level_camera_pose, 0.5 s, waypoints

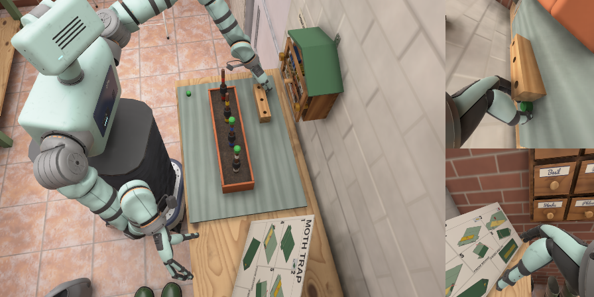R -92 812 102, 74 66 -9, -14 2 -99, 81, tips 13 -10 103, 18 89 104, 3 90 105. L 150 1027 796, 29 94 18, -59 3 81, 28, tips 13 -20 104, 19 -61 105, 6 -60 105. Base. Camera 1857, -2 90 44, 100 2 0
R477703276574566491486502401081t500500500i500500500m500500500 L538757449529594518441503581028t500500500i500500500m500500500 B500500500

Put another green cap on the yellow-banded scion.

L537757449529594518441503581001t501489498i500508499m499506498
